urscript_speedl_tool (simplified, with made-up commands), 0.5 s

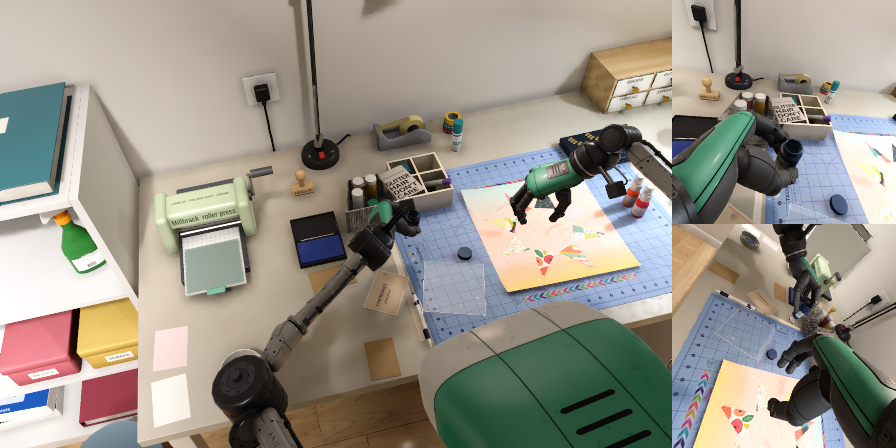R 349 892 763, 1 100 -1, -99 1 11, 43, tips 14 18 124, 24 76 125, 6 75 125, -10 40 66, -21 39 59. L 97 940 801, 66 68 32, 42 2 -91, 23, tips 15 -28 124, 24 -65 126, 6 -66 125, -10 -43 56, -22 -42 50. Camera 1052, -5 76 65, 100 7 0

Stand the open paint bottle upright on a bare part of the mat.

right: speedl(in_tool([0.000, 0.000, 0.000, 0.00, 0.00, 0.00]), a=5)
right: rq_move(142)
right: set_thumb([0.000, 0.000, 0.000])
right: set_index([0.000, 0.000, 0.000])
right: set_middle([0.000, 0.000, 0.000])
right: set_ring([0.000, 0.000, 0.000])
right: set_little([0.000, 0.000, 0.000])
left: speedl(in_tool([-0.031, -0.008, 0.128, 0.01, 0.02, 0.00]), a=5)
left: rq_move(233)
left: set_thumb([0.000, 0.000, 0.000])
left: set_index([0.000, 0.000, 0.000])
left: set_middle([0.000, 0.000, 0.000])
left: set_ring([0.000, 0.000, 0.000])
left: set_little([0.000, 0.000, 0.000])
